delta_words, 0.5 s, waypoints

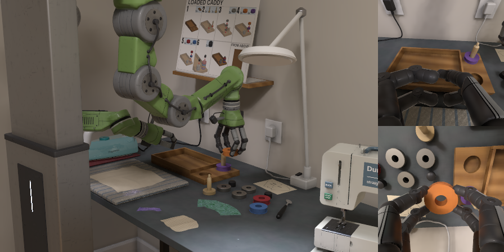R 144 542 1837, 0 100 2, -61 -1 79, 37, tips 19 -26 146, 18 27 146, -18 25 146, -18 -25 146. L -62 536 1928, 68 44 58, 65 0 -76, 0, tips 0 0 147, 18 -11 108, -18 -11 108, -18 11 108. Base. Camera 665, 0 24 97, 100 0 0

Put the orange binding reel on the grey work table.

R right 20 down 27 near 118 tipnear 1 close 15t499515495i500479493m500481494r500519494 L right 0 tipaway 0t500501500i500500500m500500500r500500500 B500500500
